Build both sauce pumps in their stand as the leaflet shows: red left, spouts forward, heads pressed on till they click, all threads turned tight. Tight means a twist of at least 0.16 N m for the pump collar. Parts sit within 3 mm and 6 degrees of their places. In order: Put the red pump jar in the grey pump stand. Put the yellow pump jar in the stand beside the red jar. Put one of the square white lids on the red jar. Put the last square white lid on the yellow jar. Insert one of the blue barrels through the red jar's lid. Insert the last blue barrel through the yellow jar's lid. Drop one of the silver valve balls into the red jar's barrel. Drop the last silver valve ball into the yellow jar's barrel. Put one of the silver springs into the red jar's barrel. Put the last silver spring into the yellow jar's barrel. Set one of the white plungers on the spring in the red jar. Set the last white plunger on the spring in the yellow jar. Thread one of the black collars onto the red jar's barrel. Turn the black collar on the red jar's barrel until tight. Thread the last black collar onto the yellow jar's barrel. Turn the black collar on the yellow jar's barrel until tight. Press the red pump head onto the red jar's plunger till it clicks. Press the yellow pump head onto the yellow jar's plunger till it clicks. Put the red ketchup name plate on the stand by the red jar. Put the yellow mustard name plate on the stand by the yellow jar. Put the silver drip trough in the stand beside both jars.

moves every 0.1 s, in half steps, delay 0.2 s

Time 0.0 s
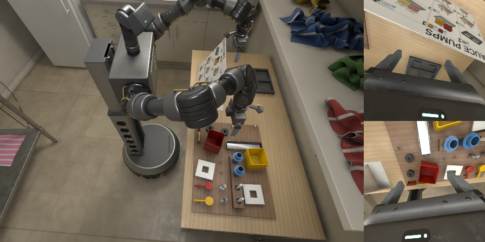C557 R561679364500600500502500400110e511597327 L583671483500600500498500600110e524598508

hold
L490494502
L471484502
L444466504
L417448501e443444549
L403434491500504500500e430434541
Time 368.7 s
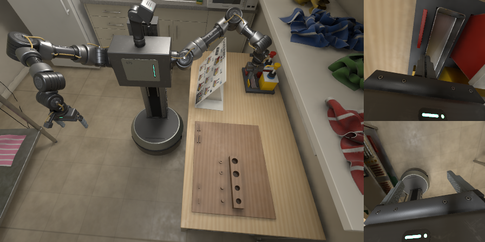C557 R363701373500600500400500503110e329620424 L630729496500600500600500493002e579638526

hold
hold
L500498500500500500514
L500500500
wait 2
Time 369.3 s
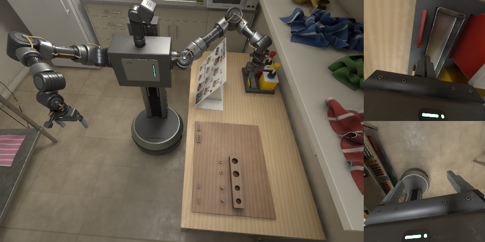C557 R364701373500600500400500503110e329620424 L630729496500600500600500493008e579638526

hold
L500490500
L500476500500500500534
L494458501
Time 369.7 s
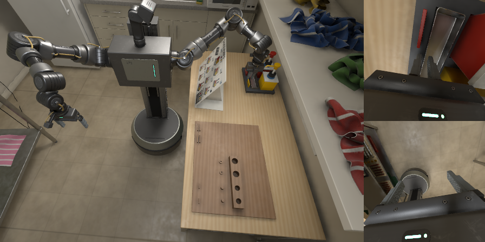C557 R364701373500600500400500503110e329620424 L630729496500600500600500493016e579638526

L482448500
L462440503
L442434505
L432436506
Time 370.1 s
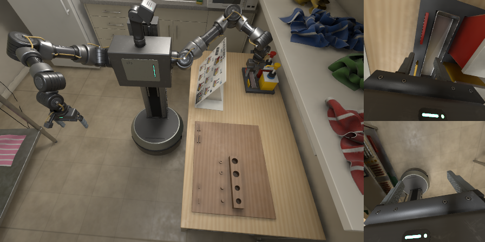C557 R364701373500600500400500503110e329620424 L628721496500600500600500493050e577634526

L434442504e457496546
L450458502e481526545
L468474500e496534533
L486488502e500516514
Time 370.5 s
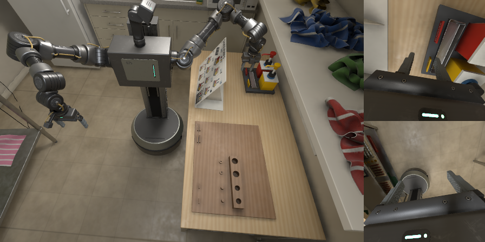C557 R363701373500600500400500503110e329620424 L615708497501600500600499493050e567630535

Le502506502
hold
hold
L498500500
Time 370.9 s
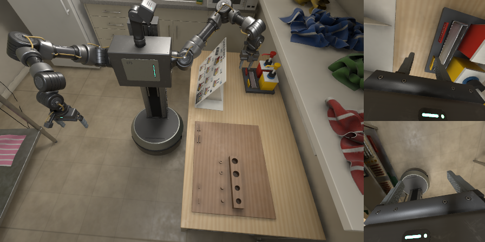C557 R364701373500600500400500503110e329620424 L613707497500600500600500493050e567632537

hold
hold
hold
hold
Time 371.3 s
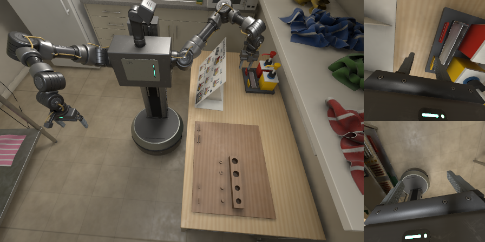C557 R364701373500600500400500503110e329620424 L613707497500600500600500493050e567632537

hold
hold
hold
hold
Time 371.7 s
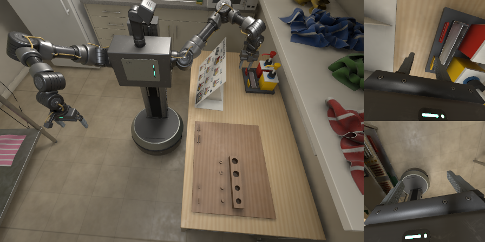C557 R364701373500600500400500503110e329620424 L613707497500600500600500493050e567632537

hold
hold
hold
hold
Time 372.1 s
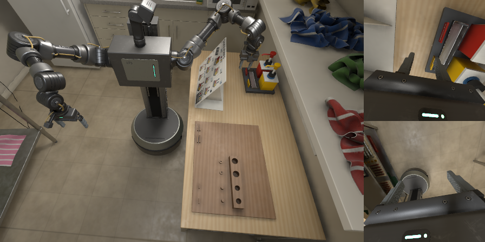C557 R364701373500600500400500503110e329620424 L613707497500600500600500493050e567632537

done
